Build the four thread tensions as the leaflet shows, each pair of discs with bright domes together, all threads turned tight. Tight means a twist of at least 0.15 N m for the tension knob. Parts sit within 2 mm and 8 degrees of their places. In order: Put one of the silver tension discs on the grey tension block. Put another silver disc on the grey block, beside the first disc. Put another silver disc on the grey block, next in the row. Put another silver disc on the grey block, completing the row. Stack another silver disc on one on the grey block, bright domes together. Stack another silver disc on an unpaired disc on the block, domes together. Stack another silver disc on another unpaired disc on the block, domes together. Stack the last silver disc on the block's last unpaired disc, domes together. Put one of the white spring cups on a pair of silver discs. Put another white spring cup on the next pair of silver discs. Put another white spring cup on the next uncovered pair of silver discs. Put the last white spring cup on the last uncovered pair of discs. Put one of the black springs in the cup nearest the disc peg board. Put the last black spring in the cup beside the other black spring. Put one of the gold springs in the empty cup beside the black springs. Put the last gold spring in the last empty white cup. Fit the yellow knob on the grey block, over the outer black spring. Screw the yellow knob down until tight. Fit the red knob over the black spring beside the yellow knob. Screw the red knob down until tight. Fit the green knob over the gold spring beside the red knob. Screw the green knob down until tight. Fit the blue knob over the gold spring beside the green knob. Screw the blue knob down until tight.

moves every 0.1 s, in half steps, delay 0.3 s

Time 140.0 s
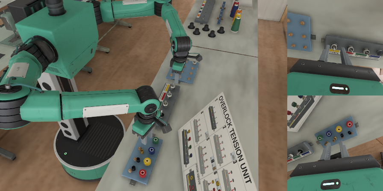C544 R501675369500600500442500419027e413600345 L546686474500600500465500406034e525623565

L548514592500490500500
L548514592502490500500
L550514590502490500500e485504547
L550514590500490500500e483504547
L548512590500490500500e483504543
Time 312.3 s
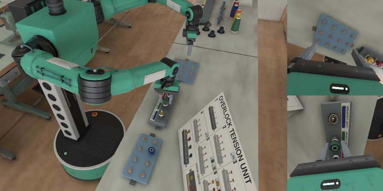C544 R525696439500600500400500504036e459614377 L564673522500600500490500401110e513618600

R498496500500390500500
R496498500500390500500
R498500498500390500500
R498498498500390500500e502506502
R498498500500392500500
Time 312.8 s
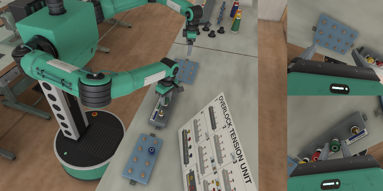C544 R524696439500600500445500416036e459617376 L564672522500600500490500401110e513618600

R496498500500392500500
R496498500498398500500
R498498498498434500500
R498498500
hold
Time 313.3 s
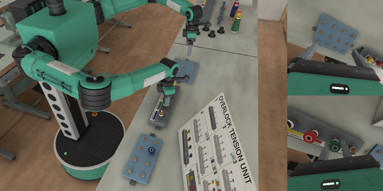C544 R524696438500600500541500409036e459619375 L564672522500600500490500401110e513619600

R496500500500500500495
hold
R498498500500500500495
hold
R498498500502502500495
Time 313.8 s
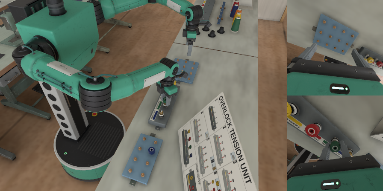C544 R524696438500600500551500414031e459619375 L564672522500600500490500401110e513619600

hold
R498498500500500500500
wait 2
R498498500500546500500
R498498500500592498500e502490504
R498498500500608498500
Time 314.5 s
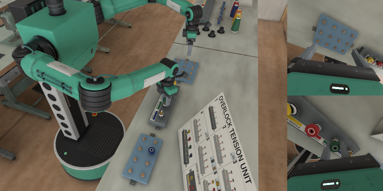C544 R524696438500600500550500413027e459619375 L564672522500600500490500401110e513619600

R498498500500608498500
R498498498500610498500
R498498498500610498500
R498498498500610498500e504488506
R498498498500610498500
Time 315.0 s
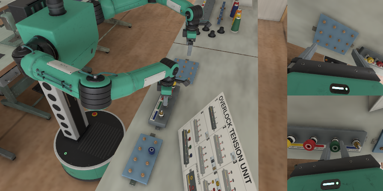C544 R524696439500600500469500405027e459617376 L564673522500600500490500401110e513619600

R498498498500610498500
R498498498500610498500
R496498498500608498500
R496498498498608498500e502486506
R496498498498610498500
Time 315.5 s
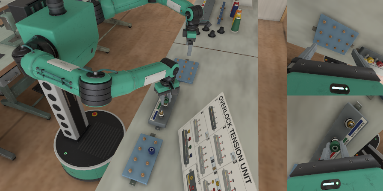C544 R525696439499600500402499478027e460615377 L564673523500600500490500401110e513618600

R496498498500610498500
R496498498500610498500e503486508
R494498498498610498500
R494498498498610498500
R494498498500610500500
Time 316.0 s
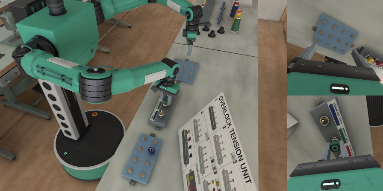C544 R525696439500600501430499572027e460611378 L564673522500600500490500401110e513618600

R494496500500608500500e505484512
R494496500500608500500
R494496500500610498500
R494496500500610498500
R494496502500610500500e505482514
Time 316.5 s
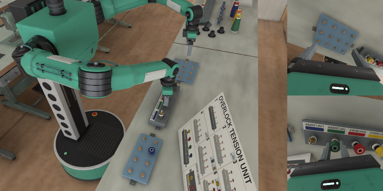C544 R525696438500600500525500597027e460606380 L564673522500600500490500401110e513618600

R496496502500610500500
R496496502500610498500
R496496502500608498500e505480518
R496496502500608498500
R496496502500602498510
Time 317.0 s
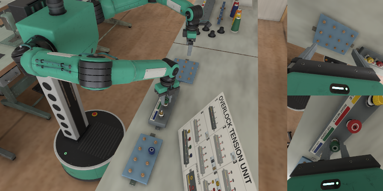C544 R525697438500600500596500528027e461601383 L564672522500600500490500401110e513618600

R498496502500564498508
R498496502500522498500
hold
hold
R498500498500500500500
